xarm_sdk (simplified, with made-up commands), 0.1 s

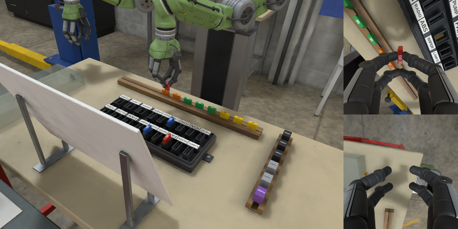R 414 -450 117, 0 0 -100, -99 -17 0, 32, tips 18 -24 146, 18 24 146, -18 24 146, -18 -24 146. L 482 39 109, -1 0 -100, 85 -52 0, 1, tips 19 7 145, 18 -10 145, -18 -5 145, -18 3 145. Base. Camera 1112 459 530, -69 -42 -59, -54 84 4
right.set_servo_cartesian([414.3, -450.4, 116.7, 179.9, 0.2, -80.1])
right.set_gripper_position(218)
right.move_thumb(18.4, -23.9, 146.4)
right.move_index(18.4, 24.5, 146.3)
right.move_middle(-18.4, 24.5, 146.3)
right.move_ring(-18.4, -24.4, 146.3)
left.set_servo_cartesian([481.6, 39.0, 108.6, -179.8, 0.3, 58.5])
left.set_gripper_position(10)
left.move_thumb(18.9, 7.2, 144.9)
left.move_index(18.4, -10.2, 145.5)
left.move_middle(-18.4, -5.5, 144.7)
left.move_ring(-18.4, 3.1, 144.9)
base.move(0.0, 0.0, 0.0)

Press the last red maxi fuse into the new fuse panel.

right.set_servo_cartesian([414.1, -450.9, 116.5, 179.9, 0.2, -80.1])
right.set_gripper_position(220)
right.move_thumb(18.4, -24.1, 146.4)
right.move_index(18.4, 24.8, 146.4)
right.move_middle(-18.4, 24.8, 146.4)
right.move_ring(-18.4, -24.7, 146.4)
left.set_servo_cartesian([507.8, 86.0, 109.0, -180.2, 0.0, 41.6])
left.set_gripper_position(0)
left.move_thumb(18.8, -29.6, 117.0)
left.move_index(18.4, 40.2, 98.2)
left.move_middle(-18.4, 42.3, 97.1)
left.move_ring(-18.4, -44.4, 95.3)
base.move(-0.1, 0.0, 0.0)
